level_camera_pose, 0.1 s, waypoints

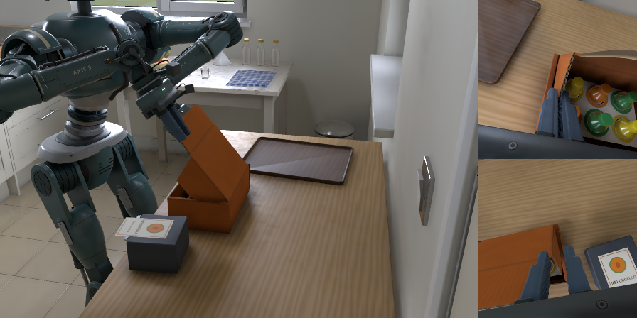R -131 428 1073, 54 84 -12, -23 0 -97, 19. L -93 545 1294, 74 64 -18, -21 -3 -98, 2. Base. Camera 1536, 0 42 91, 100 1 0
R467607518554584488477500403019 L477636573574564482479497402002 B500500500

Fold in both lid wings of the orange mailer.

R467605530549586489477500403028 L477637574573566483480498402000
